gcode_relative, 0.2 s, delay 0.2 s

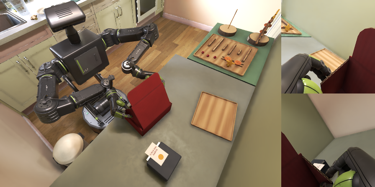R 571 -92 913, 90 32 -30, 37 -92 14, 0, tips 15 38 124, 16 53 125, 6 45 63, -10 43 56, -22 42 51. L 577 120 915, 83 -32 -46, -42 -89 -14, 28, tips 15 -25 124, 23 -68 125, 6 -69 125, -10 -41 66, -22 -39 59. Base. Camera 844 -275 1534, -42 41 -81, 74 68 -4

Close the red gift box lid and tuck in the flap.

T2 G91 G1 X0.0 Y0.0 Z0.0 A0.0 B0.0 C0.0 S28.5
